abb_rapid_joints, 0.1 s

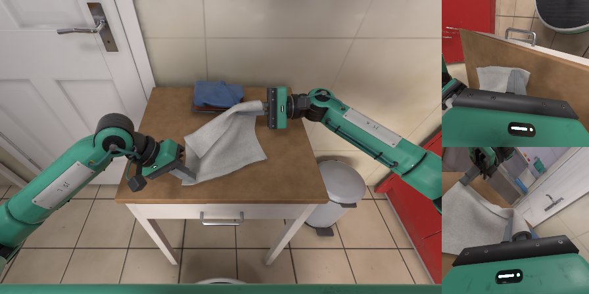R joints 53 43 -59 95 -38 47 46, 600 -59 896, 0 100 -9, 56 7 82, 3. L joints 33 40 -39 129 -103 82 64, 429 79 818, 0 -64 -77, 1 77 -64, 0. Torso joints 510. Base. Head 0 50. Camera 131 0 1296, 64 0 -77, 0 -100 0
T_ROB_R: MoveAbsJ [52.5,42.8,-59.3,95.3,-38.1,46.9,46.1], vmax, fine, tool0;
T_ROB_R: g_MoveTo 3.0;
T_ROB_L: MoveAbsJ [32.9,39.8,-38.8,129.0,-102.8,82.0,64.5], vmax, fine, tool0;
T_ROB_L: g_MoveTo 0.0;
Set_torso [509.5];
Set_base [0.0,0.0,0.0];
Set_head [0.1,49.9];

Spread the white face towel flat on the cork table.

T_ROB_R: MoveAbsJ [52.7,43.2,-60.3,95.8,-38.0,46.6,48.3], vmax, fine, tool0;
T_ROB_R: g_MoveTo 3.6;
T_ROB_L: MoveAbsJ [31.3,41.4,-38.5,131.4,-102.9,81.5,65.3], vmax, fine, tool0;
T_ROB_L: g_MoveTo 4.6;
Set_base [0.0,-0.1,0.0];
